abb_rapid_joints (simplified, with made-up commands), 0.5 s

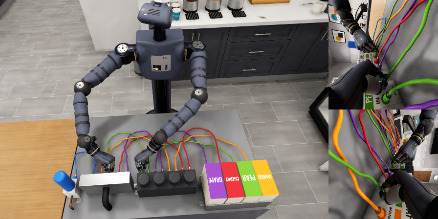R joints 76 48 -94 59 139 -42 -122, 697 -317 916, 61 1 -79, -2 100 0, 0, tips 14 41 123, 17 57 127, 7 45 63, -11 44 56, -22 42 51. L joints 80 -1 -102 50 87 -21 -48, 701 -133 921, 62 -3 -79, -1 100 -4, 0, tips 16 -44 123, 16 -61 127, 7 -45 63, -10 -43 55, -22 -42 51. Torso joints 727. Base. Camera 1167 -15 2052, -62 2 -79, 5 100 -2
T_ROB_R: MoveAbsJ [76.0,48.4,-93.6,58.8,138.6,-42.0,-121.8], v10, fine, tool0;
T_ROB_R: g_MoveTo 0.0;
T_ROB_R: Set_thumb [13.8,41.5,123.4];
T_ROB_R: Set_index [16.8,57.1,126.5];
T_ROB_R: Set_middle [6.6,44.9,62.6];
T_ROB_R: Set_ring [-10.5,43.7,55.9];
T_ROB_R: Set_little [-22.5,41.5,50.8];
T_ROB_L: MoveAbsJ [79.6,-0.7,-102.0,50.5,87.2,-21.3,-47.9], v10, fine, tool0;
T_ROB_L: g_MoveTo 0.0;
T_ROB_L: Set_thumb [15.9,-43.7,122.9];
T_ROB_L: Set_index [15.5,-61.0,126.9];
T_ROB_L: Set_middle [6.8,-45.2,62.8];
T_ROB_L: Set_ring [-9.9,-43.2,55.4];
T_ROB_L: Set_little [-21.7,-41.9,50.6];
Set_torso [727.0];
Set_base [0.0,0.0,0.0];

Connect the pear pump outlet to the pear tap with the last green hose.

T_ROB_R: MoveAbsJ [74.8,41.4,-90.7,46.0,139.9,-47.1,-126.0], v150, fine, tool0;
T_ROB_R: Set_thumb [20.6,80.9,99.5];
T_ROB_R: Set_index [25.5,12.3,96.8];
T_ROB_R: Set_middle [6.5,44.8,62.6];
T_ROB_R: Set_ring [-10.6,43.7,55.7];
T_ROB_R: Set_little [-22.1,41.5,50.8];
T_ROB_L: MoveAbsJ [78.8,-1.5,-101.0,48.3,89.0,-21.8,-50.8], v20, fine, tool0;
T_ROB_L: Set_thumb [21.6,-81.8,98.5];
T_ROB_L: Set_index [26.2,-12.9,97.4];
T_ROB_L: Set_ring [-10.1,-43.5,55.0];
T_ROB_L: Set_little [-21.0,-41.0,51.5];
Set_base [-0.2,0.0,-0.1];
